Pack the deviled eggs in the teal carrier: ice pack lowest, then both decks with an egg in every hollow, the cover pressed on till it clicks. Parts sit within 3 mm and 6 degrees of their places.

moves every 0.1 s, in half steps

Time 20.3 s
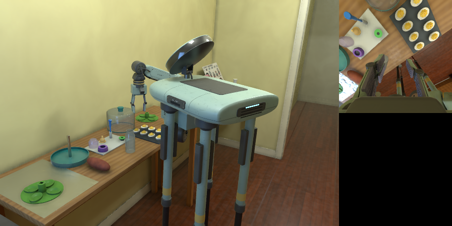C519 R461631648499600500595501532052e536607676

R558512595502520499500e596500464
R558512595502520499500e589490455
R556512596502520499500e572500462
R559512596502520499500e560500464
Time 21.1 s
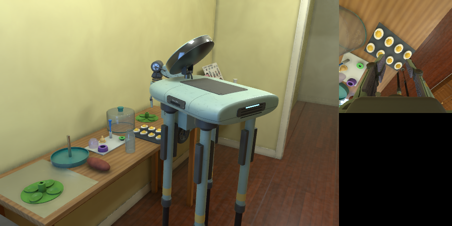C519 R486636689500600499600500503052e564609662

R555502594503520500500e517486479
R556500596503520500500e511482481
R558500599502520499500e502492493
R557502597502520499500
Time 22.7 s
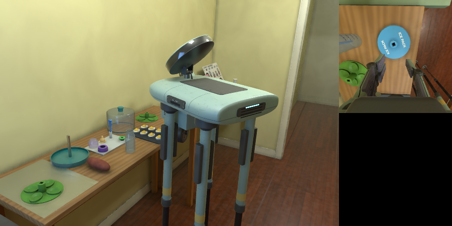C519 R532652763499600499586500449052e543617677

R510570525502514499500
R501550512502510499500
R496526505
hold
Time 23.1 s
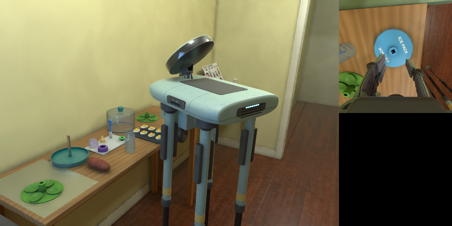C519 R533663766500600500582500443052e544623679

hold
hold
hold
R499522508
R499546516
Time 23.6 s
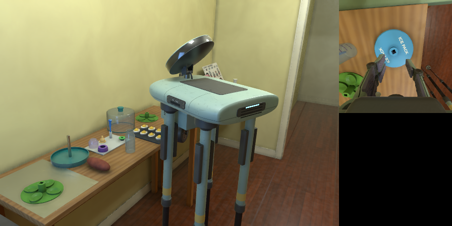C519 R533664767500600500582500443052e543623679

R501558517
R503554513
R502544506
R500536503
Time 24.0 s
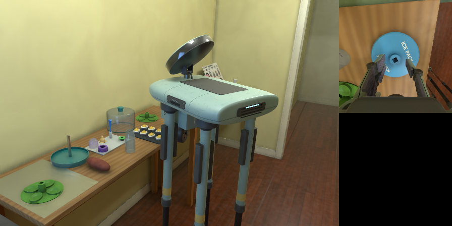C519 R533676769500600500582500443052e542629681

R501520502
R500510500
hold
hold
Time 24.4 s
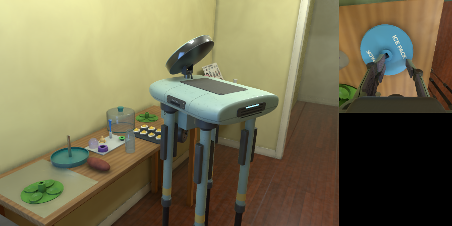C519 R533677770500600501582501443052e543630680

R502488499
R502466499
R500440493
R502426486
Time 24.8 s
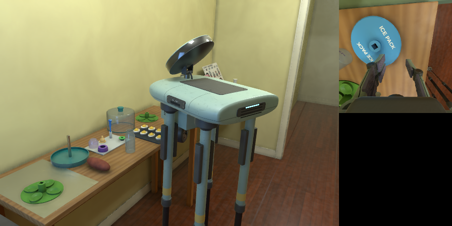C519 R533671769500600500582500443052e542627680

R503434488
R503454490
R504486495
R508514497
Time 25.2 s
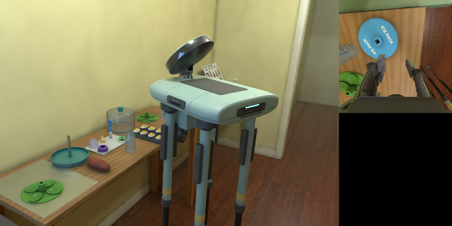C519 R534661767500600500582500443052e541622679

R513530497
R514530499
R509518498
hold
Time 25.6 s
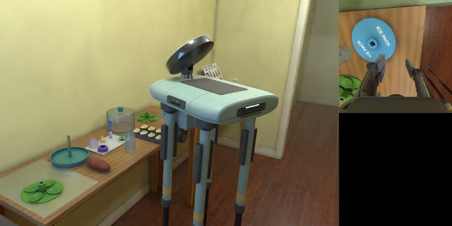C519 R536666767500600500582500443052e545624679

hold
hold
B504500500
B516499500
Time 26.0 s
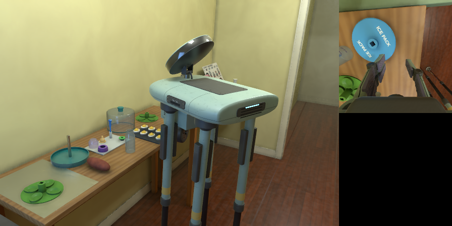C519 R536666767500600500582500443052e545624679

B531499500
B540499500
B536500500
B521500500
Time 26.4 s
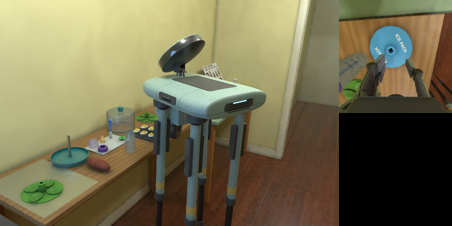C519 R527667780500600500582500443052e537624691

hold
hold
hold
hold
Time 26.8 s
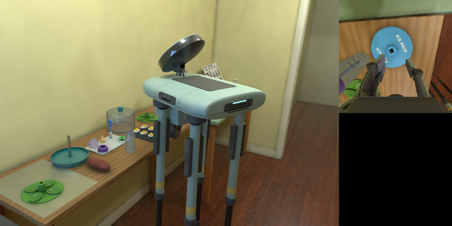C519 R527666780500600500582500443052e536624692

hold
hold
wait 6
B500499495
B502494481
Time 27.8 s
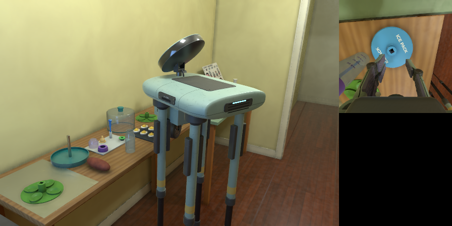C519 R528666780500600500582500443052e537624692

B505489465
B507487456
B506488459
B503492475
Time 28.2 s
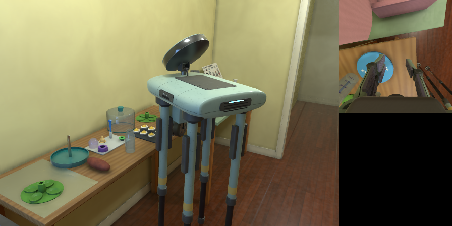C519 R555667784500600500575500434052e554624696

hold
hold
hold
hold
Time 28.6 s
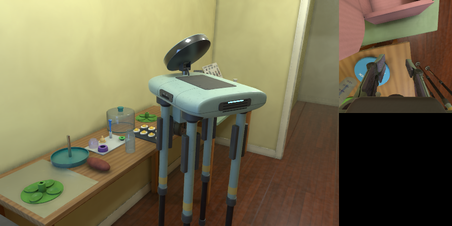C519 R558666784500600500574500433052e556624696

hold
R483486500500502500500
R463472500500506500500
R439462501500510500500
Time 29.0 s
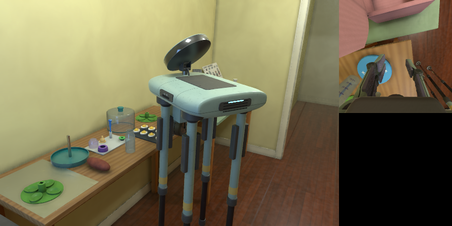C519 R555663785500600500573500431052e555623696

R422462501500512500500
R409474503500512500500
R407492503500512500500
R414516501499512501500
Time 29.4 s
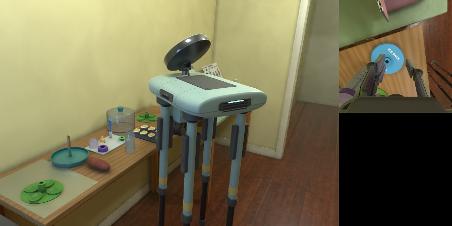C519 R537658785500600500566500425052e549620698

R432534500499512501500
R459540501500508500500
R480536500500506500500
R496520499
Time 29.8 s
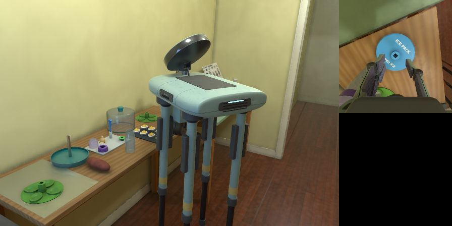C519 R527665785501600500561500421052e548623700

hold
R500500500
hold
hold
hold
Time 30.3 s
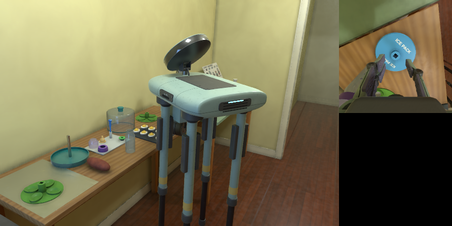C519 R527666785500600500561500421052e549624700

R501518501
R501536501
R500546500
R500542500501500501500
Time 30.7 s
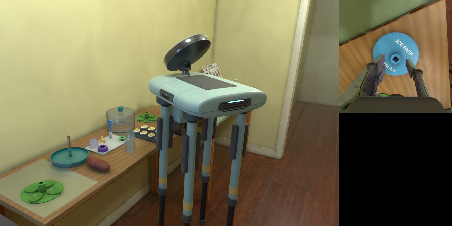C519 R527674785500600500561500421052e551627699

R501536499
R501528499
R499514501
hold
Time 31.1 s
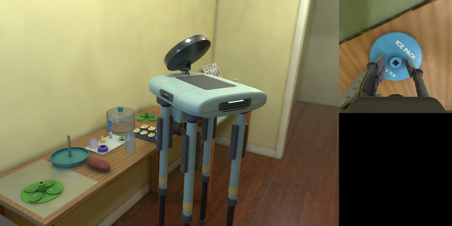C519 R527678785500600500561501421052e553630699

R500500500
hold
R500500500500500500470
R500500500
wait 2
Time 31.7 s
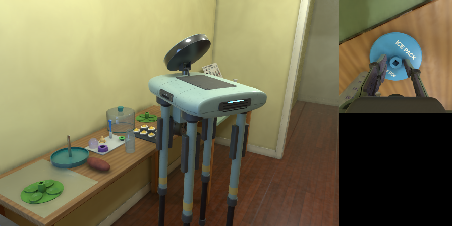C519 R527678785500600500561501421040e553630699

hold
hold
hold
hold
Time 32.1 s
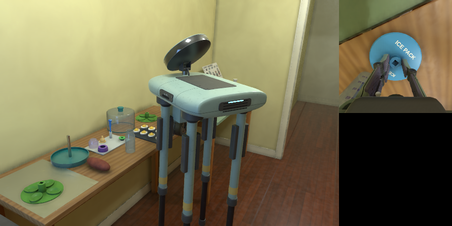C519 R527678785500600500561501421031e553630699

hold
hold
R500496500
R500476500
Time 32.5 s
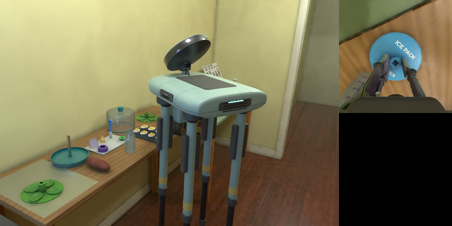C519 R527678785500600500561501421030e553630699

R499448499
R493418490500502500500
R486402480500504500500
R470400462500506500500
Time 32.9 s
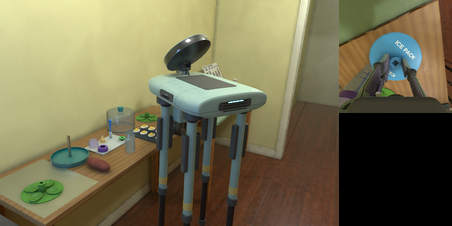C519 R526664783499600500560501420030e551622698

R455412443500508500500
R445432431499508499500
R438444421497506500500
R435458415499506501500
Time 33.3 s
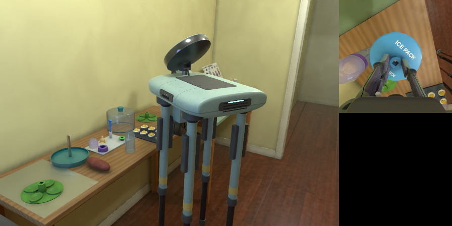C519 R514648769500600501556500417030e555614693

R432466412499506501500
R432474412497506500500
R429478410497508500500
R429480410499508501500
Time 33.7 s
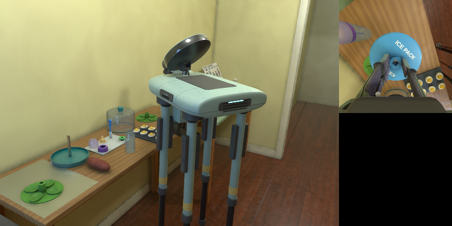C519 R500642751501600501551500414030e559609688

R428484408499506501500
R429488410499506501500
R426490407499508501500
R426490407499508501500
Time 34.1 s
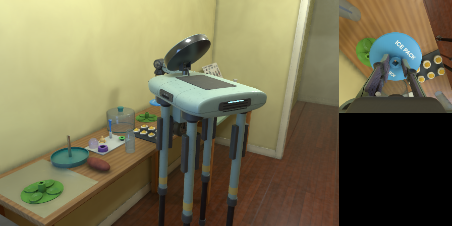C519 R485639732500600501547501412030e559604686

R426490410499506501500
R428492411497506500500
R426492410497506500500e465496518
R428494408499508501500e462500521
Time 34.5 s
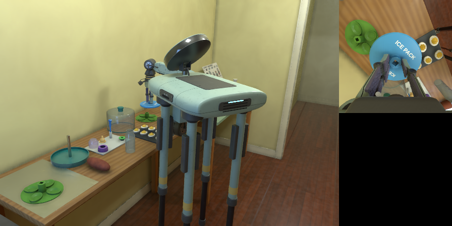C519 R472637715501600501543500410030e553600687

R426494407499508501500e455504525
R428494408499506501500e445500527
R428496411499506501500e439494521
R426498410499506501500e429498525
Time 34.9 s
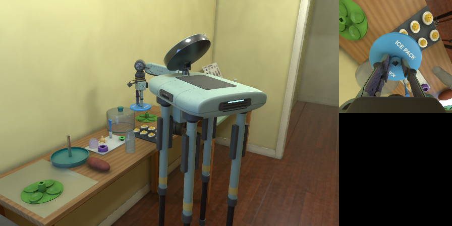C519 R457636696500600501539500408030e542600692

R426498410499506501500e421498523
R426498410499506501500e412504523
R429498410499508501500e409500514
R428498408499508501500e400504513
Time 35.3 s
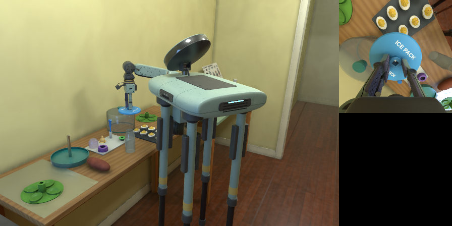C519 R439636674500600500533500406030e524600696

R428498408500506500500e397498504
R428498411500506500500e393504500
R428498411499506501500e393502489
R428498411499506501500e391510485
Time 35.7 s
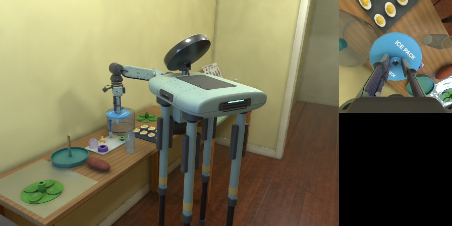C519 R424636655500600500529500404030e501600696

R428498408499508501500e393500472
R431498411500508500500e395504466
R431498411500506500500e394508459
R428500411500506503500e404502449
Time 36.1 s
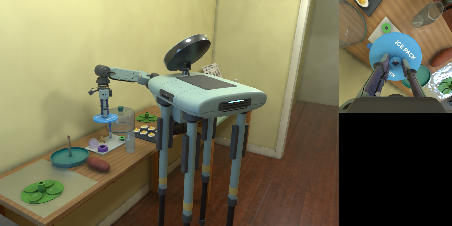C519 R411636638501600500524500403030e477601689

R428500411500506503500
R432498415500506503500e417502439
R435498421499506501500e417516439
R449500441e438516452
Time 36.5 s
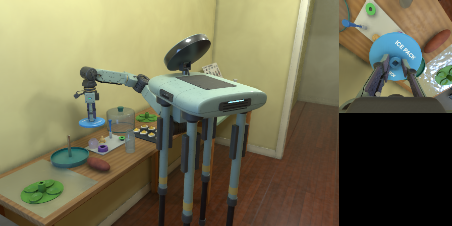C519 R395636617500600500519500402030e458601675

R466500460500504500500
R484498482
hold
R499498501
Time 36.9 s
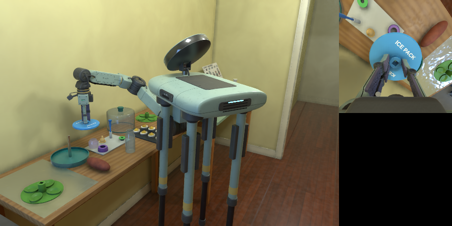C519 R390636612500600500518500402030e453602670

hold
hold
hold
hold
R487502487500498500500
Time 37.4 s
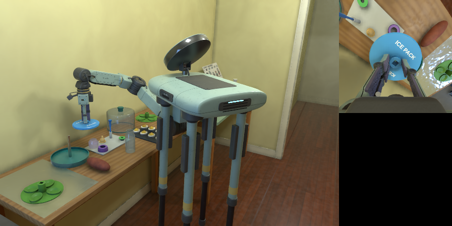C519 R390636612500600500518500402030e453602670

R472504472
R455506452500496500500
R443508443
R439508439500496503500
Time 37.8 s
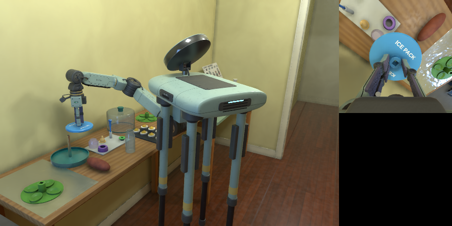C519 R381637603501600500520500402030e445603660

R443508443500496503500
R456506453
R470506467
R484510484
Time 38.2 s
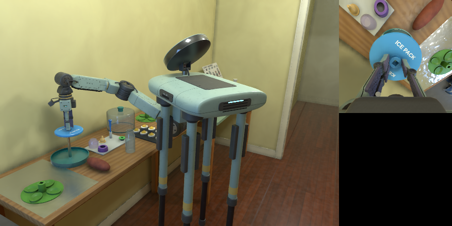C519 R372639593500600500522500402030e438605648

R494520497
R499524501
R500522500
R501514499500498500500
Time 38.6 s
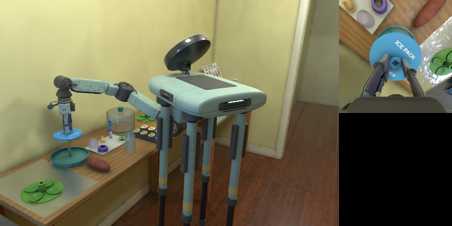C519 R371644593500600500521500402030e438607649

hold
hold
hold
R500516500
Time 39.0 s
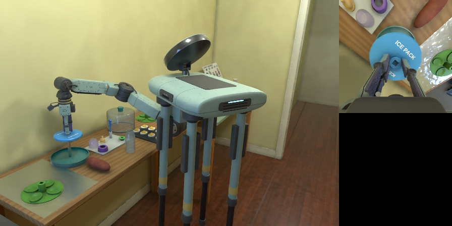C519 R371645593500600500522500402030e438607649

R500538500
R500558503
R499568501
R500576500
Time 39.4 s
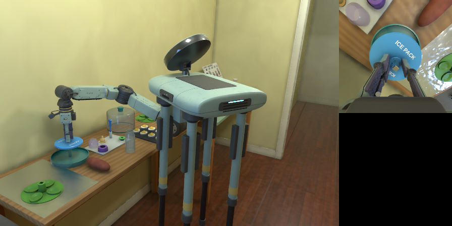C519 R371658593500600500522500402030e437612653

R500578500
R500568500
R501556501
R500538500
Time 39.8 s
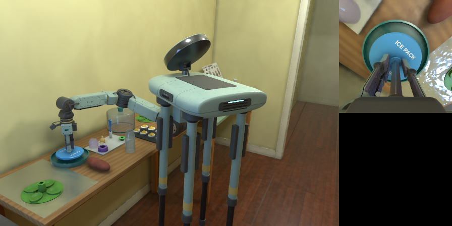C519 R371672593500600500522500402030e436618656

R500526500500500500518
R500512500
hold
hold
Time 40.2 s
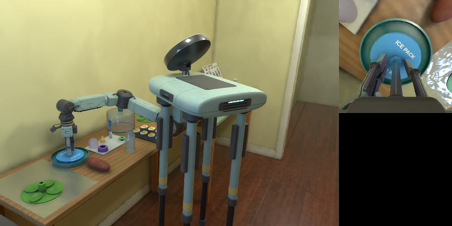C519 R371674593500600500522500402048e435620656

R500500500
hold
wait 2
R500476500
R500450500
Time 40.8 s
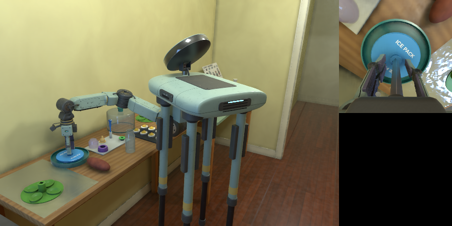C519 R371672593500600500522500402049e436619656

R500420500
R500404500500500500505
R503392503
R506390508
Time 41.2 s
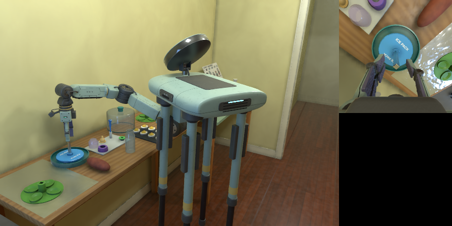C519 R371650594500600500522500402053e437610652

R513392521500498500500
R521400535
R533416555501496499500
R541430572
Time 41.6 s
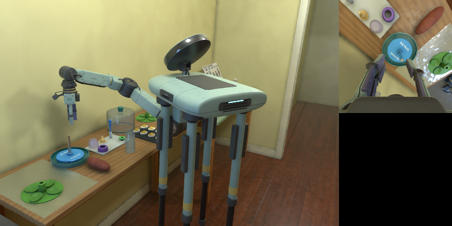C519 R377631602500600500524500403054e443601653

R548448585500498500500
R554464590500498500500
R555476595
R555486595500498497500e558504572
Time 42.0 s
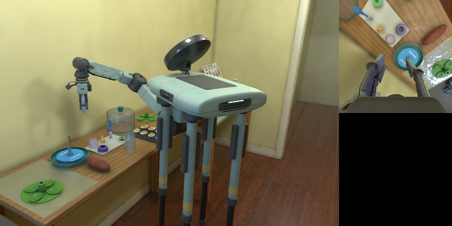C519 R388623621499600500525500403054e455597668

R555494595500496497500e559512571
R555498598e564514569
R557502596
R557506599501498499500
